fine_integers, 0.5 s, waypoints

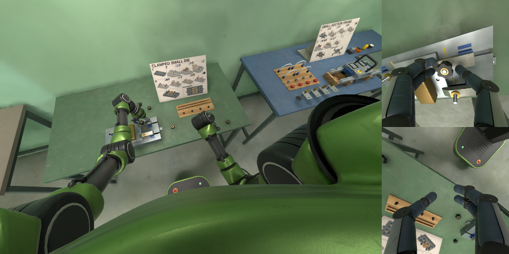R 416 -193 173, 0 0 -100, -64 76 0, 32, tips 0 -25 145, 12 24 146, -12 24 146. L 621 208 92, 4 14 -99, -34 -93 -14, 38, tips 0 28 145, 12 -27 146, -12 -27 147. Base. Camera 94 -15 957, 42 -11 -90, -25 -97 0
41643,-19335,17269,-10782,29496,42,3239,0,-2528,14487,1152,2432,14646,-1152,2410,14630,62127,20836,9193,-29556,5197,-240,3793,0,2799,14522,1151,-2660,14634,-1152,-2748,14697,0,0,0

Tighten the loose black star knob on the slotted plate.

41667,-19343,17261,-10782,29497,40,3220,0,-2474,14490,1152,2484,14658,-1151,2439,14637,62194,21085,9229,-28349,-10288,716,3698,0,2602,14520,1151,-2465,14631,-1152,-2503,14644,-11,1,-1
